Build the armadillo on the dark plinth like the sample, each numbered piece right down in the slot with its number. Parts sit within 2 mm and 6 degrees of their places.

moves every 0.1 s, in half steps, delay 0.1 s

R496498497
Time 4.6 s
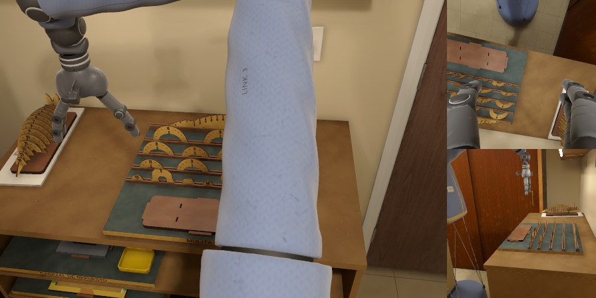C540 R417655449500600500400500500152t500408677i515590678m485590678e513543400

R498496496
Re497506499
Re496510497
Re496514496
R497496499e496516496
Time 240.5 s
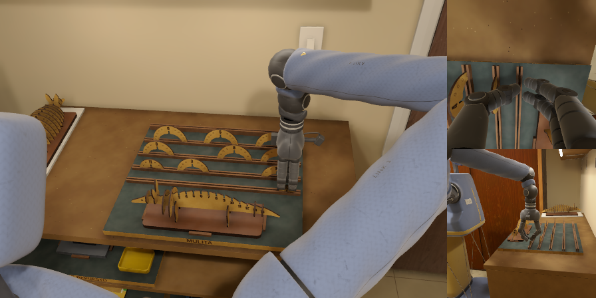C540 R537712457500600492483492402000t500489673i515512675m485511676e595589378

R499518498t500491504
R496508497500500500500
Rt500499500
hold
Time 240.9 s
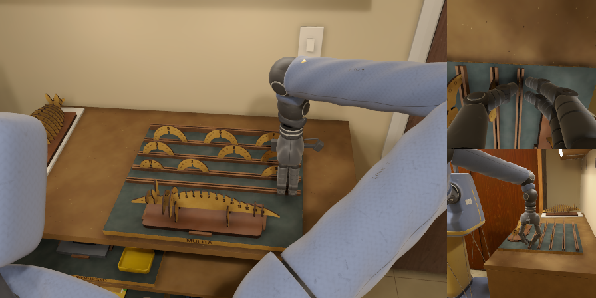C540 R537716457500600493484493402014t500481677i515517678m485517678e595591379

hold
R499498498
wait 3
R498498501t500505500i500496500m500495500
Re496498502
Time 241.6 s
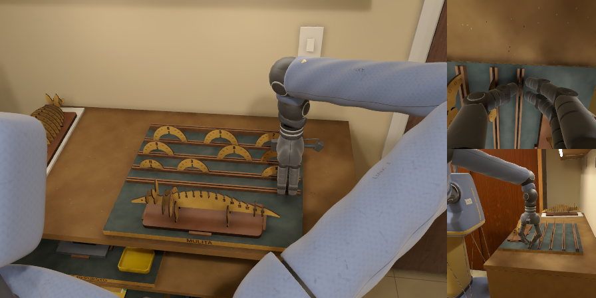C540 R537716457500600493484493402013t500482676i515517678m485517678e595591379

R500498500t500505500i500495500m500495500
Rt500505500i500495500m500495500
Rt500505500i500495500m500495500
Rt500499500i500495500m500499500
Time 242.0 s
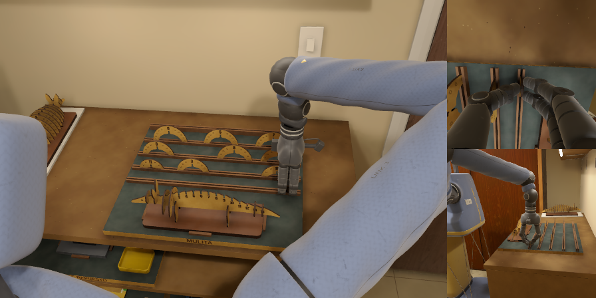C540 R537716457500600493484493402002t500487677i515512678m485512679e595591379

Rt500504498i500497499m500496498
R497496499t500513494i500492496m500490496
R497492499t500521490i500487493m500485493
R497486499t500521489i500486493m500485493
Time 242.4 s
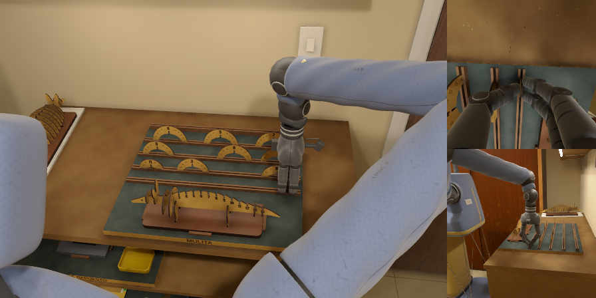C540 R537716457500600493484493402000t500488676i515510678m485510678e595591379

R496478497t500521489i500485493m500484492
R496472497t500520490m500484493
R496468496500502500500
R492466493500508500500
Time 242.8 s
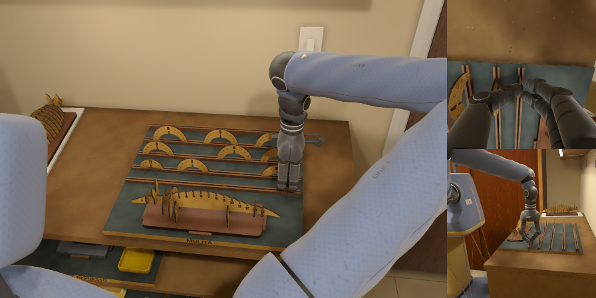C540 R537711457500600493484493402000t500490676i515510678m485510678e595589378

R484464486499524498500
R473462478499540498500t500515493i500489495m500488495
R462460468500556500500e509494482
R455462460498570501500t500517492i500487494m500486494e513496478
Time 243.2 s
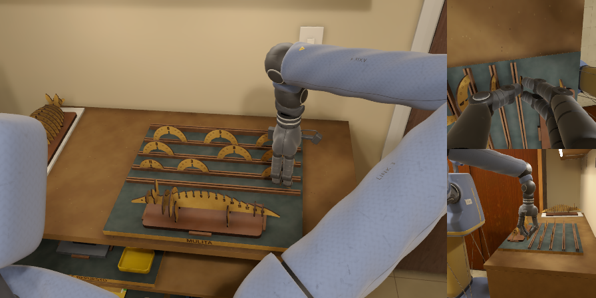C540 R533704454499600493462493408000t500490676i515510678m485510678e595587375

R448464454498576501500t500519491i500485493m500485493e515504481
R448468454498578501500t500519490i500484493m500484493e515506481
R449472456498580501500e513506485
R449478456499578503500e513508485
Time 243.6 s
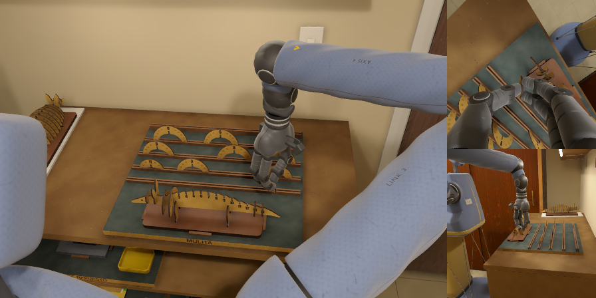C540 R522697445495600495418493443000t500490676i515510678m485509678e598586371

R449484456501576502500e512508487
R450490458499574503500e509508491
R455496464499564503500
R465504471498552501500
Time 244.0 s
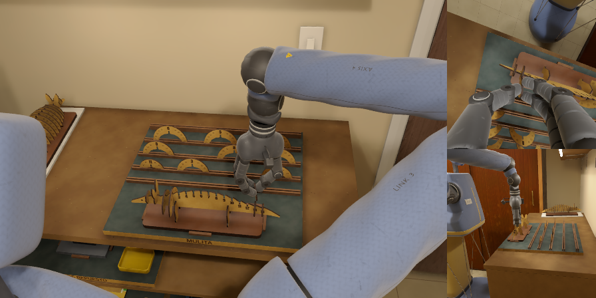C540 R512694436493600499400493495000t500490676i515510678m485509678e599586368

R478506482498532501500
R488508490498516501500
Rt500517491i500485493m500486493
Rt500513494i500489495m500489495
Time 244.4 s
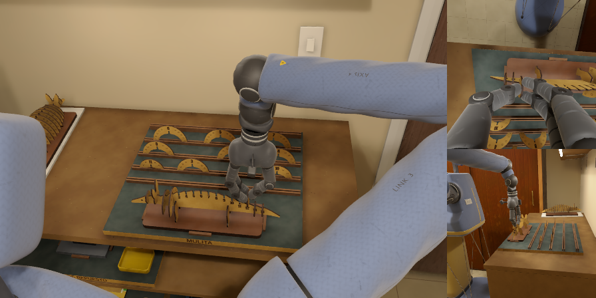C540 R508696433493600500402493516000t500490676i515510678m485509678e599587369

hold
hold
Ri500488495
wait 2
R497498499497498504500
R497498499494496505500
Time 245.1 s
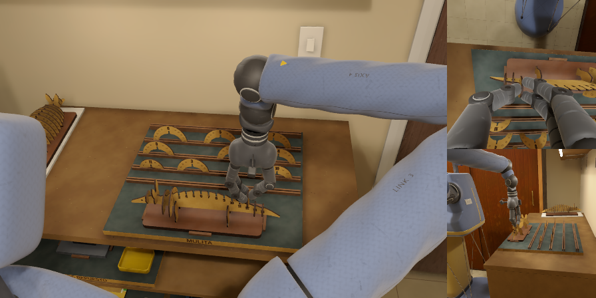C540 R508696433493600499401493516000t500490676i515510678m485509678e599588369

R497498499490494507500
R497496499488492508500
R497496499490492507500
R497496499492494506500
